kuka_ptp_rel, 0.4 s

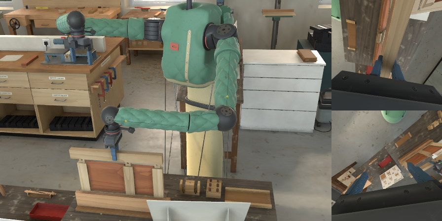R joints 97 61 -78 121 -78 104 -119, 640 -299 675, 0 0 -100, 0 100 0, 110. L joints 61 27 -66 89 63 -98 -11, 841 69 334, 0 0 -100, 91 42 0, 24. Torso joints 924. Base. Camera 1814 1067 1231, -73 -53 -44, -57 82 -4

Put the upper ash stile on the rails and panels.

L: PTP_REL {A1 -1.48, A2 0.50, A3 -0.09, A4 4.04, A5 -0.23, A6 -0.47, A7 2.64}
L: GRIP(0.1)
